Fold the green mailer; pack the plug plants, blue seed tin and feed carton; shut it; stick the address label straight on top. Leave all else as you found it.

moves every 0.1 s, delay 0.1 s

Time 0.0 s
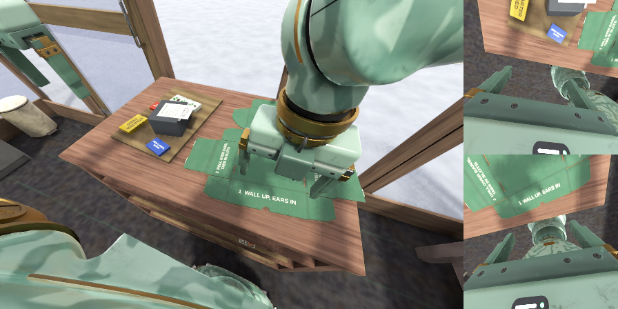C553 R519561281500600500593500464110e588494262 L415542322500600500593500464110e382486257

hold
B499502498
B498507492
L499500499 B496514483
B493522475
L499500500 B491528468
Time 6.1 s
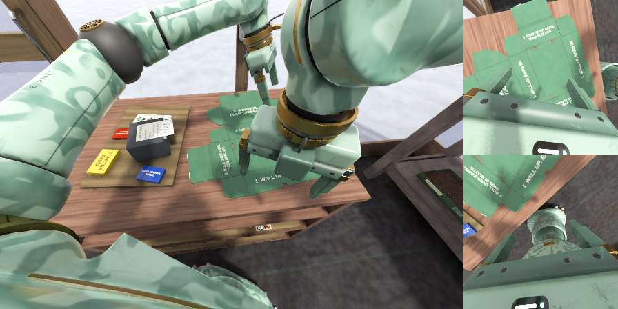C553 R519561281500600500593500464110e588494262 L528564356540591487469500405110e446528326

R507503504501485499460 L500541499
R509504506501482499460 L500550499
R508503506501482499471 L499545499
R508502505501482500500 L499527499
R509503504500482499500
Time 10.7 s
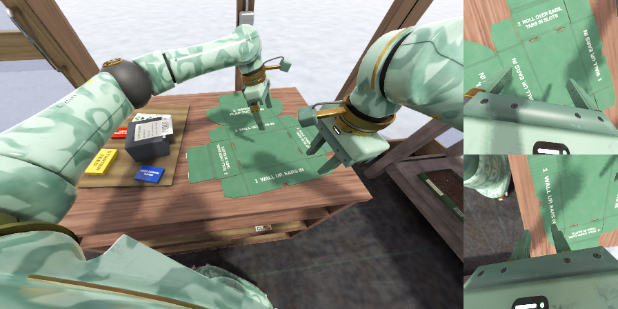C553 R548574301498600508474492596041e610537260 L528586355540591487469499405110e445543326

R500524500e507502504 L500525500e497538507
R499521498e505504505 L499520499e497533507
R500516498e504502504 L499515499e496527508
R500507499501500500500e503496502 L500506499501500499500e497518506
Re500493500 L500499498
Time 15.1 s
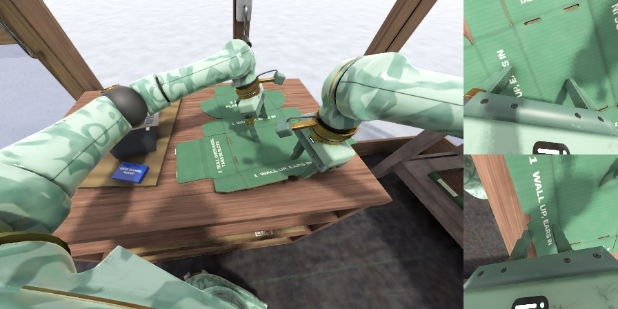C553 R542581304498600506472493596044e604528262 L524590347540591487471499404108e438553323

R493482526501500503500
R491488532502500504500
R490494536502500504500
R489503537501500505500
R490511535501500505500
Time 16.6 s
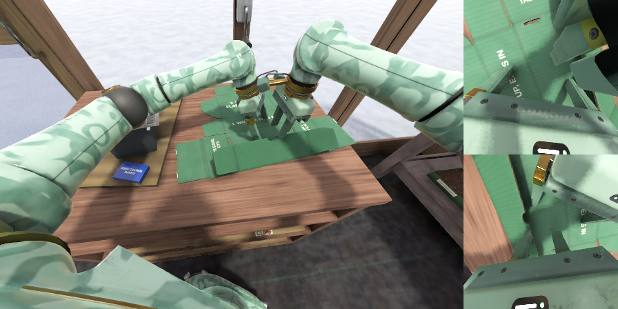C553 R534581336490599504472493596039e583534276 L524590347541590487471499404108e439553323

hold
R500502500 L500502501
hold
hold
hold
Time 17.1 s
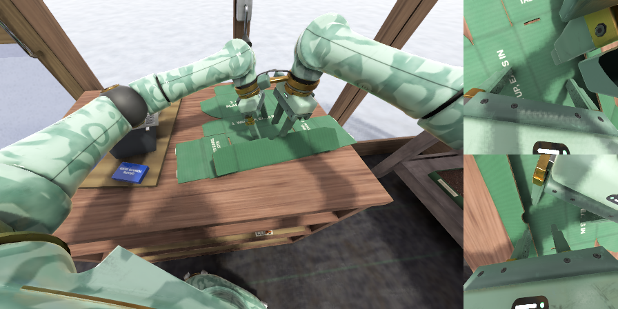C553 R534580335490599504472493596041e582532275 L524590347541590487471499404110e438553323

hold
R500502500
R501496495502500500500
R502488488503501499500
R504484481502501498500
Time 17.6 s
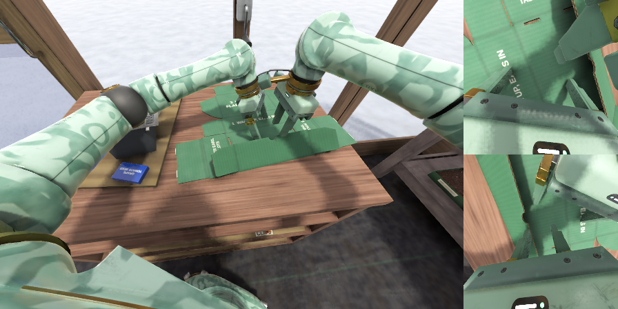C553 R534578334491599506473491596040e584532275 L524590347541590486471499404110e438553323

R506483475501500498500
R508485471500500498500
R508488469500500498500
R508494470500500498500
R508498472500500498500
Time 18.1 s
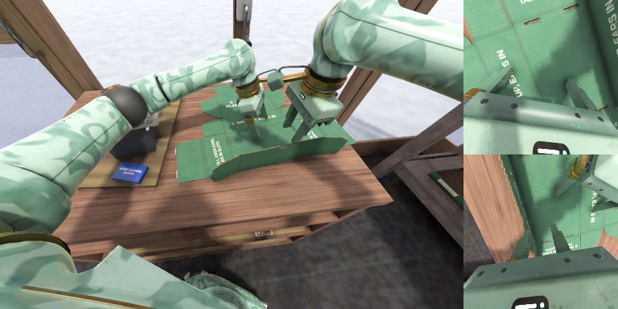C553 R538571320495599509473490596040e594524269 L524590347541590486471499404110e438553323

R505500482
hold
hold
hold
hold
Le498493501
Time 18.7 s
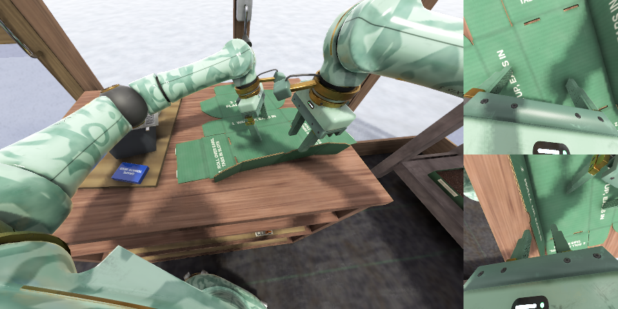C553 R540571314496600509473490596040e599523265 L524590347541590486471499404110e438553323

Le496483503
Le495477503
L499503500e496475503
Le498475503
Le499475502
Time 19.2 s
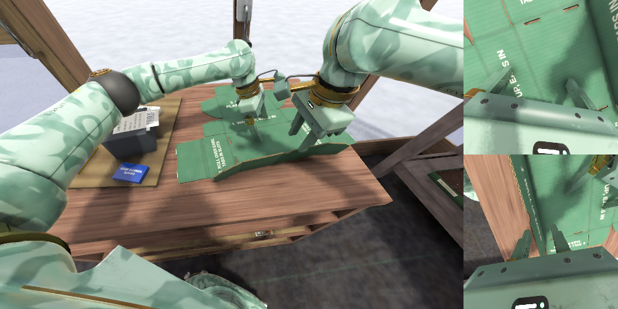C553 R540571314496600509473491596040e599523265 L524590347541590487471499404110e437544324

L499503501e501475501
L498503501e501480500
Le501490500
hold
hold
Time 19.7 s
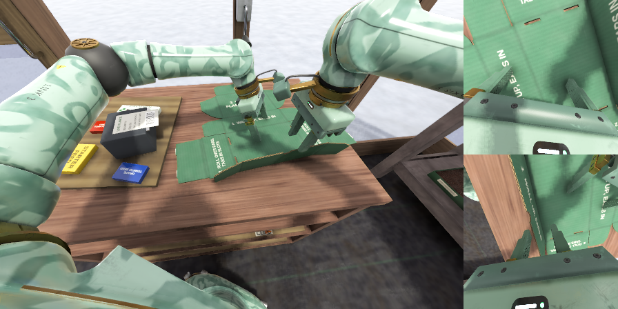C553 R540571314496600509473491596040e598523266 L524590347541590486471499404110e436533324

R501502496 L499507501501501501500
R502506493 L499510501502501501500
R501513497 L499511502
R499518506
R496512516499500502500
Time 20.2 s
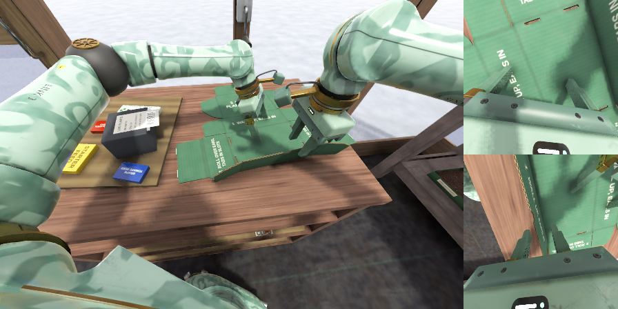C553 R540574313496600509473490596040e600525265 L524591347541590487471499404110e437534325

R494504524499500503500
R493501528499500504500
R492504529499500505500
R493509528499500505500
R493512525500500504500
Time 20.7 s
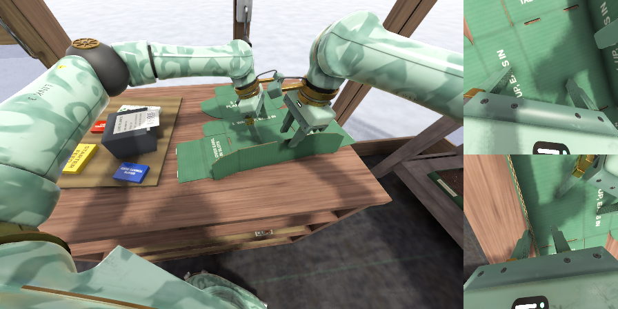C553 R537577324490599506473491596041e593530271 L524590347542590487471499404110e437534325

R494515522
R495516518
R497511512
L500511501
hold
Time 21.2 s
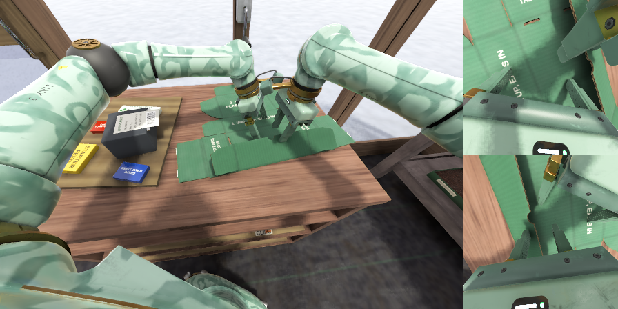C553 R534583334487599505473492596045e586535275 L524591348541590487471499404109e437534325

hold
R499505505502500501506
R499506506
R498510509
R497512511
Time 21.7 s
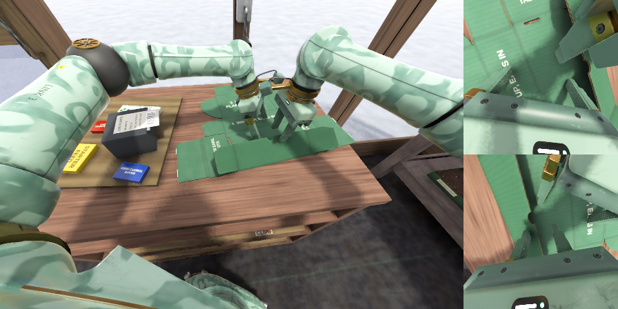C553 R534583334487599504473493596044e585535275 L524591348541590487471499404109e437534325

R498511509
hold
hold
hold
R498508507
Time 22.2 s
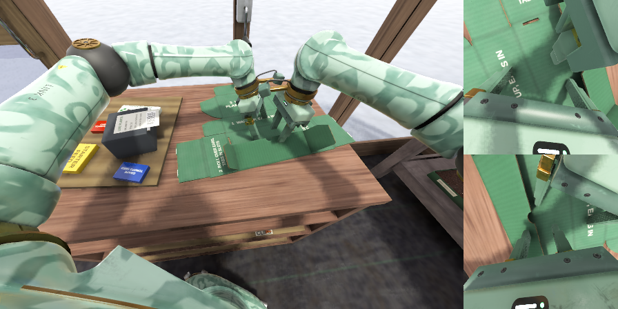C553 R534585335488599504473493596044e584537276 L524591348541590487471499404109e437534325

R498511507
R498510507
hold
R499509506
hold
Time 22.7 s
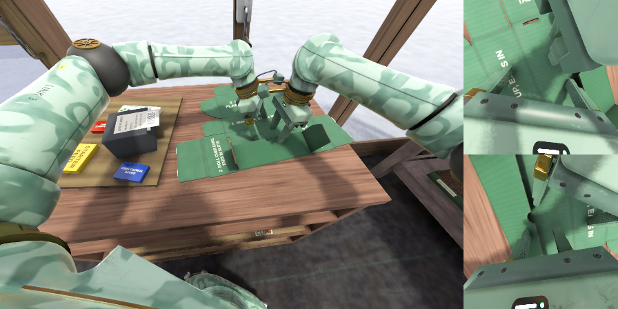C553 R534586336488599504473493596045e583537276 L524591348541590487471499404109e437534325

hold
R500500500
R502492494
R503485488502500500500
R505481482501500497500
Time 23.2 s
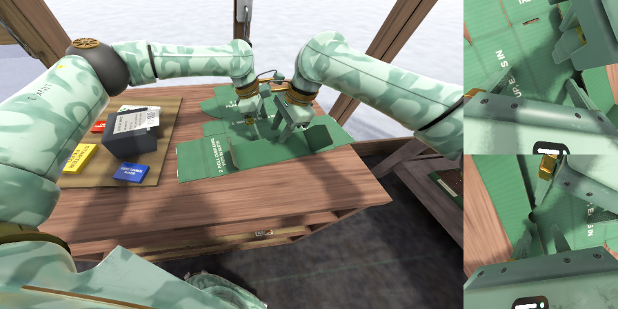C553 R534584334487599506473491596040e586536274 L524590347541590486471499404109e437533325

R507484477501500496500
R508488474501500496500
R508495472501500495500
R508502472500500495500
R507508478497500497500
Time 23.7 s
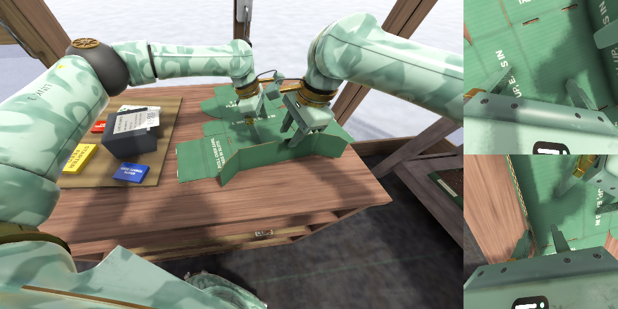C553 R538577322494599509473490596040e595529269 L524590347541590486471499404109e437533325

R505512486495500498500
R502510494495500499500
hold
hold
hold
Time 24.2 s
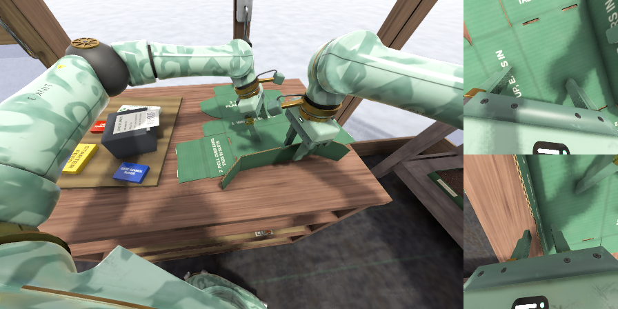C553 R540581315498600504473496596040e597529268 L524590347541590487471499404109e437533325

hold
hold
R500502501
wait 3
R501501501500500500460
hold
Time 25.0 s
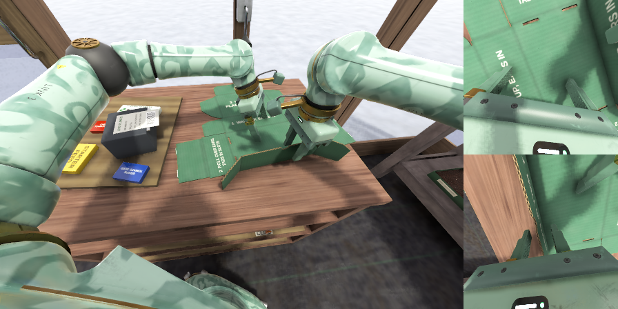C553 R540581315498600504473496596040e597529268 L524590347541590487471499404109e437533325

hold
R500500500
R500500499500501500500 L501507501502502501500
R499500498500503500500 L502501501502503501500
R498500495499507499500 L504498500501505501500
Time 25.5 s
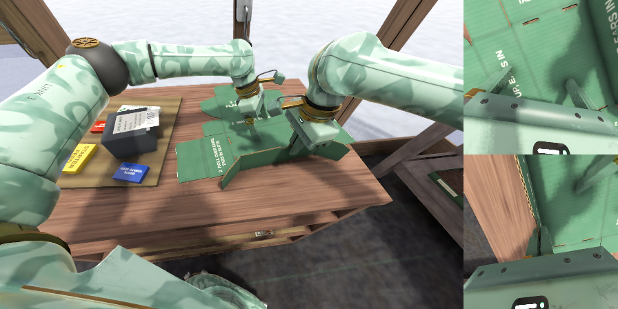C553 R540581315498600505473495596003e597529267 L524590347540590487470499405110e437533325

R497501490499512499500 L508498497501505500500
R496501486500515500500 L509498494501504499500
R496501485500516500500 L509499494
R496501487499515500500 L508500495
R496500487499515500500 L508500495
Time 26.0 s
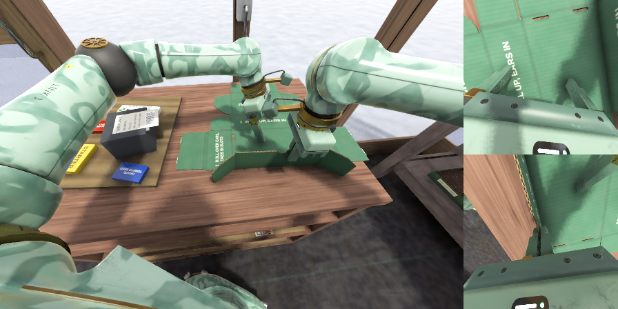C553 R538581309499600505497495600003e598526266 L528590345540591485464500407110e441533324

R495500488499515500500 L508500495
R495500488500515500500 L509499495
R495500489500515500500 L509500494
R495500489500515500500 L509500494
R495500490499514500500 L508501494
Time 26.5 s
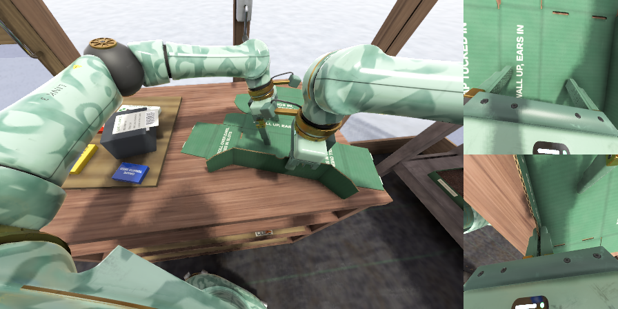C553 R535581303500600505525495597003e598520265 L533590342540591485464500407110e444533324

R496500492499511500500 L507503495
R497500495500507500500 L504506497
R498500498500504500500 L502509498
L501511499501500500500
R500500500
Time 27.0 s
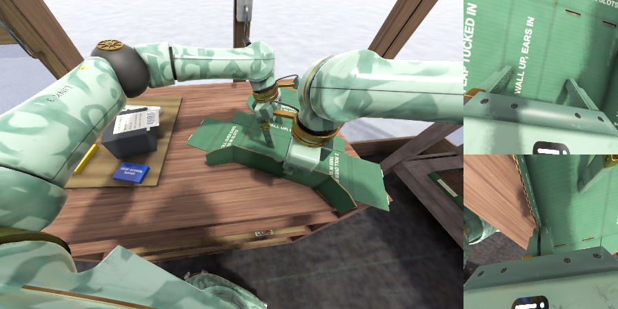C553 R534581300501600505538495592003e597518265 L536590341540590484464499407110e447534325

hold
hold
R500500500499501501537
hold
hold
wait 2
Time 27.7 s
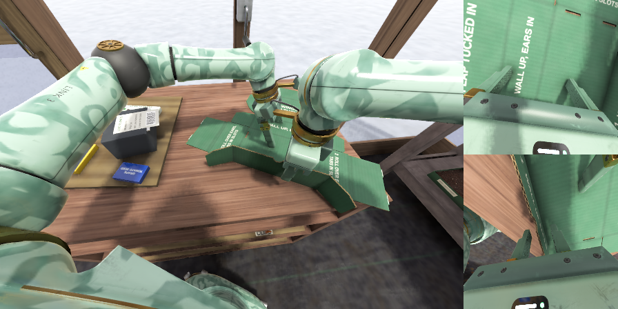C553 R534581300501600504539496592040e597518265 L536590341539590484464499407110e447534325

hold
R501493501
R501481501
R503475499501502500500
R506480497501507501500
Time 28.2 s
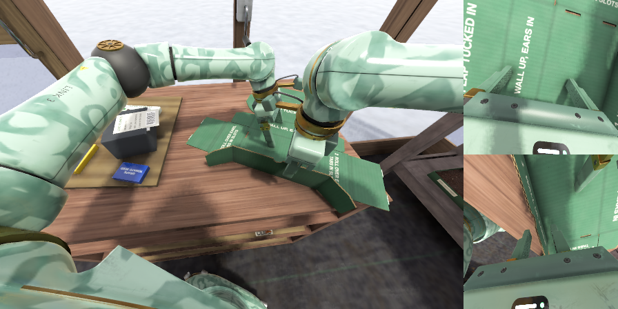C553 R534576300500600504539496592040e597515265 L536590341539590484464499407110e447534325

R508486496500512502500
R510490495500515502500
R511492494501517502500
R512493494501518502500
R512494493501518502500
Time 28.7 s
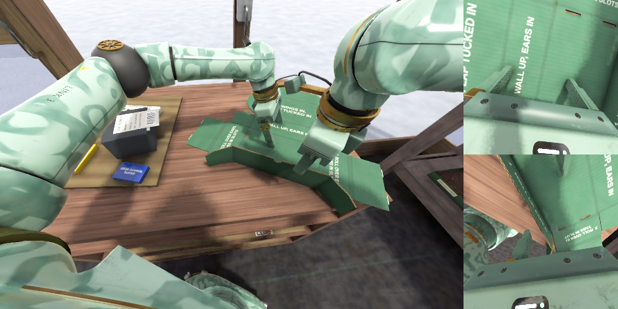C553 R539569297498600507561496579040e601508259 L536590341539590484464499407110e447534325

R512495492500518502500
R513497490499518501500
R513499488499517501500
R514501487499517500500
R515501486498518500500
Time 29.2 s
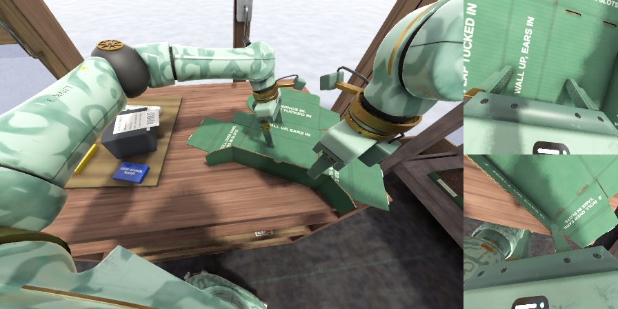C553 R545567292498600507584498554040e607504251 L536590341539590484464499407110e447534325

R514502485498518500500
R514503485498518500500
R514503485498517500500
R514502485498517500500
R514502485498518500500
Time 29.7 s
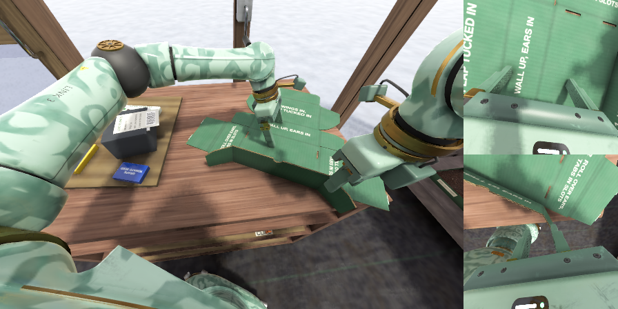C553 R553568283500600505597499523040e612501242 L536590341539590484464499407110e447534325

R515503485498518500500
R515503485498518500500
R514502485498518500500
R510502488498514500500
R505501495
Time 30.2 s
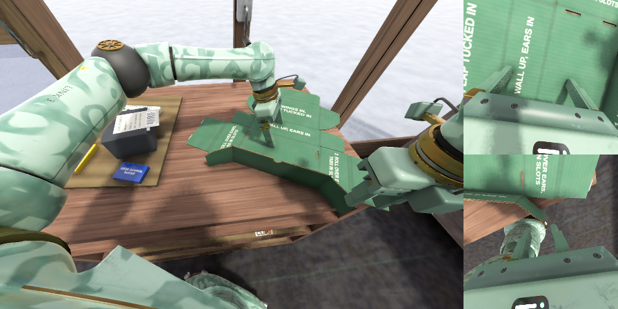C553 R560570275500600502599500490040e616499233 L536590341539590484464499407110e447534325

hold
hold
hold
R499503502500507500500
R497505503501515500500
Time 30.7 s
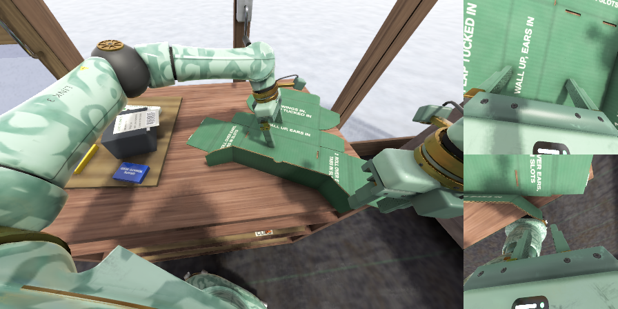C553 R561570274501600501599500486040e617499231 L536590341539590484464499407110e447534325

R497509503502516499500
R498515502502514500500
R504527502501508501500
R511535503502502501500
R519531506504500503500
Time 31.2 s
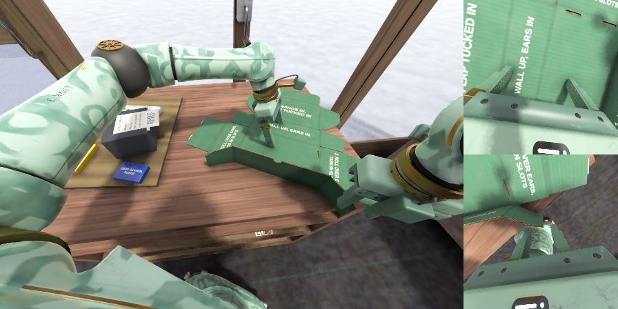C553 R561579276501600503593500464040e616500234 L536590341539590484464499407110e447534325

R525521510506500505500
R525512518507499508500
R520506526506499511500
R510502533505499511500
R500501535503499509500
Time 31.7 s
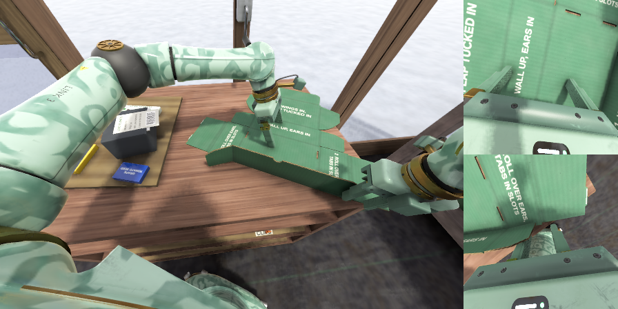C553 R572588285487598513592517466040e625515226 L535590341539591484464499407110e447534325

R488501534500500506500
R481501530497500503500
R476501523493500500500
R474501515490500498500
R475501507489500494500
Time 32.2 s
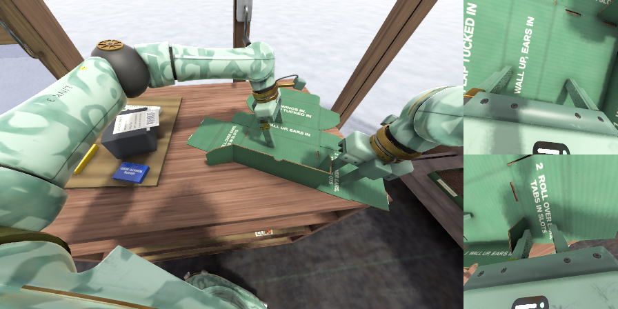C553 R563588300480598507591521465039e620516240 L535590341539591484464499407110e447534325

R477502501490500491500
R478502497492500489500
R481502494494499490500
R488501496497499494500
R500500499
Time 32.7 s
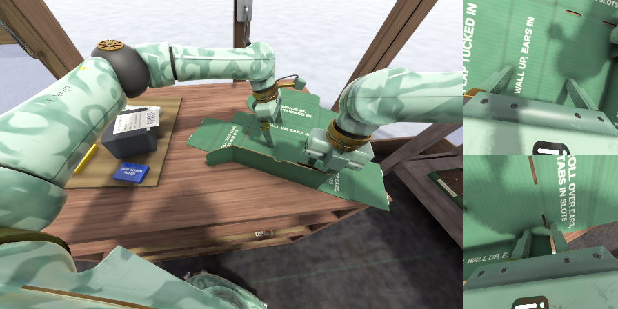C553 R552589299497600491593500464040e604509257 L536590341539590484464499407110e447534325

R520498503502500499500
R539496505505500499500e520498479
R546495506506500500500
R543495509506500501500
R537497522504500502500
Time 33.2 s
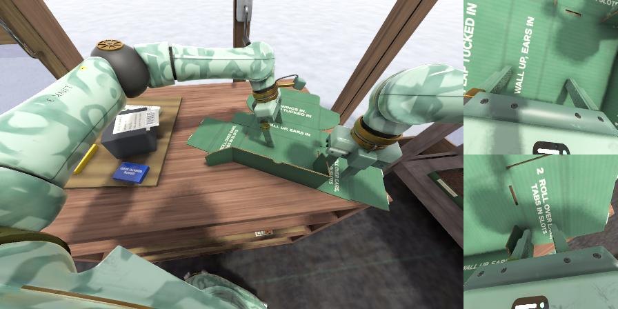C553 R567587301498600498593502464040e609508250 L535590341539590484464499407110e447534325

R531499534503500503500
R524500542
R521501545501500502500
R519502547
R518502544501500501500
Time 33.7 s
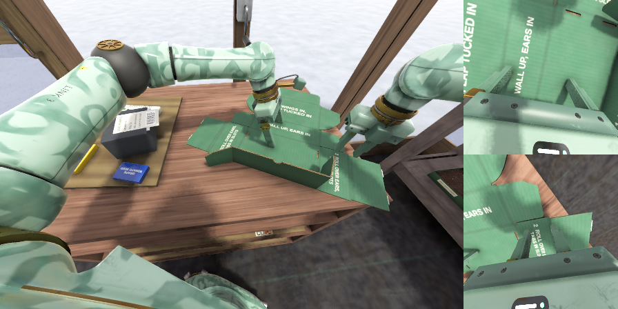C553 R582586321493600502593507464040e611515252 L536590341539590484464499407110e447534324

R510501527
R503501510
hold
hold
R499506501
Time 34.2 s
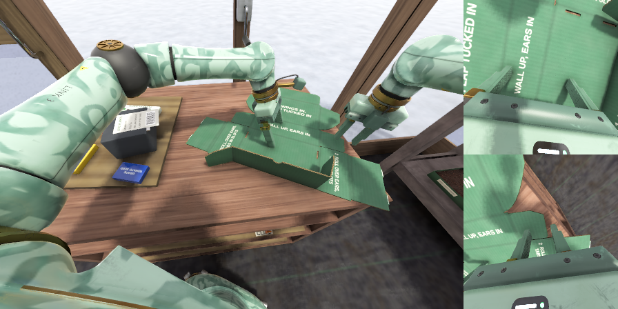C553 R585586330492600502593508464040e605520260 L536590341539590484464499407110e447534325

R499511501
R500513500
R500511500
R500508501
R499505501
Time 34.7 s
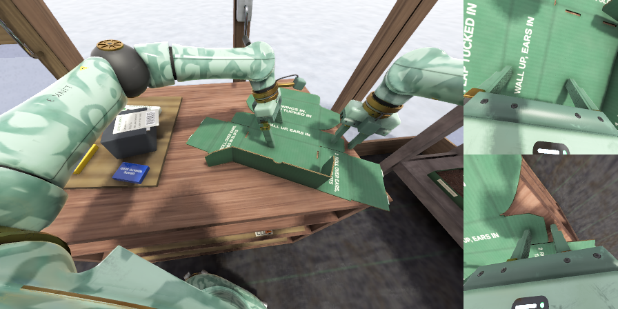C553 R585591330492600503593508464040e605522260 L535590341539590484464499407110e447534325

R495503503
R491503504500500501500
R491503504
R495502502
R497499501
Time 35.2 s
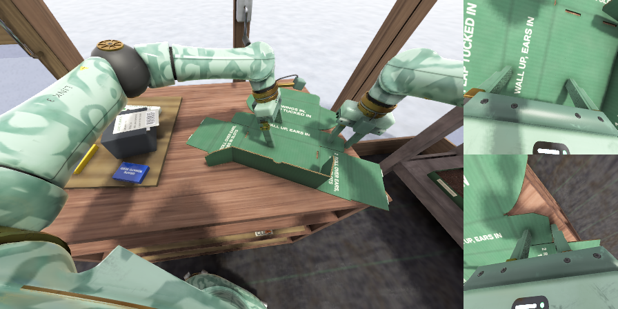C553 R583592331493600503593507464041e604523262 L535590341539591484464499407110e447534325

R498496501
R497491502
R496488502
R494486503e495489502
R492484504e494489502
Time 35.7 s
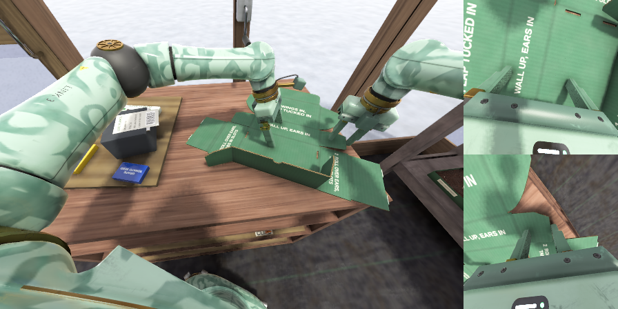C553 R582588332493600503593508464041e604521261 L535590341539591484464499407110e447534325

R489483505
R486483506
R481484508501500502500
R476485510501500503500
R472489512501500504500
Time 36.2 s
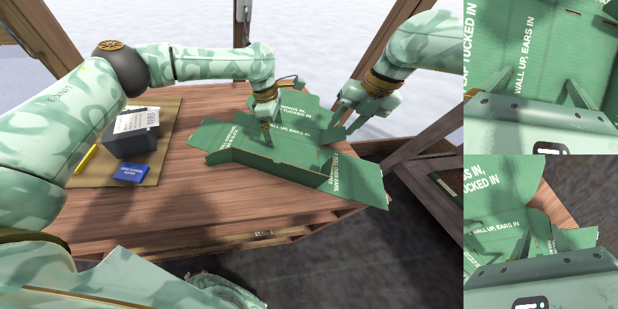C553 R577578334493600503593508463042e600516263 L535591341539591484464499407110e447534325

R469496513501499504500
R468504513501499504500
R469512512501500504500
R473519511501500504500
R478523509
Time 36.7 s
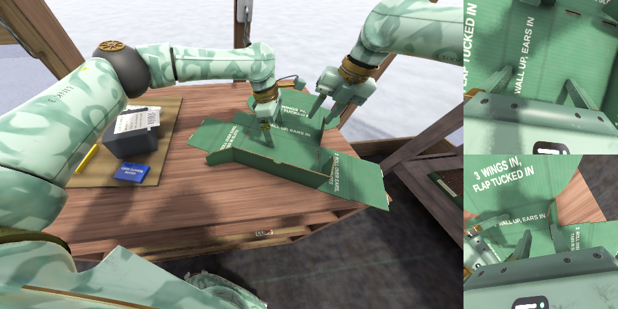C553 R561575340488599505592513464038e591515269 L536591341540590484464499407110e448534325

R484526506500499503500
R489527504500500503500e496512505
R490524504
R491523504
R495516503
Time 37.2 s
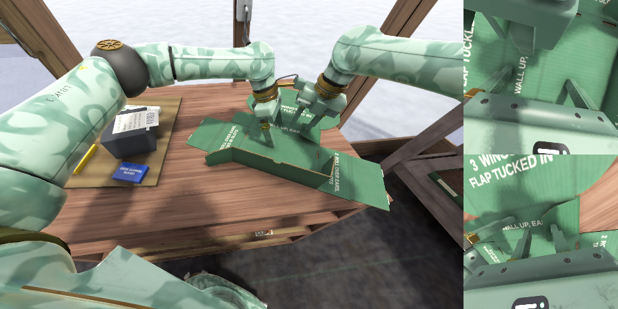C553 R553586343484599505592517464040e586521273 L536590341539590484464499407110e447534324

R500504500
R512490496499500498500
R523475491498500495500
R529464486499500496500
R530462483499500498500
